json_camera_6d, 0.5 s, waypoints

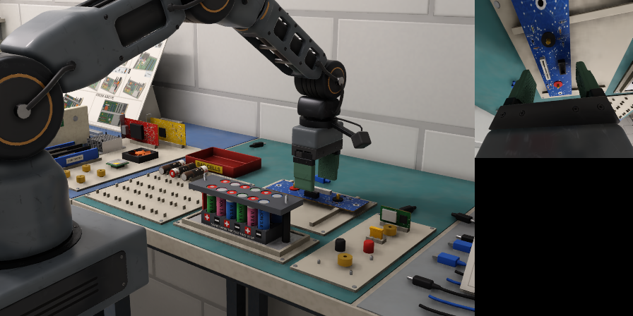R 149 37 1134, 0 96 29, -63 22 -74, 70. Base. Camera 1213, -1 -96 -29
{"arm": {"position": [0.149, 0.037, 1.134], "rotation": [0.775, 0.180, -0.606, -0.632, 0.223, -0.742], "gripper": 0.070}, "base": [0.000, 0.000, 0.000]}

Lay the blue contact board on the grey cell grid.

{"arm": {"position": [0.149, 0.063, 1.139], "rotation": [0.770, 0.182, -0.612, -0.639, 0.222, -0.737], "gripper": 0.070}, "base": [0.000, 0.000, 0.000]}
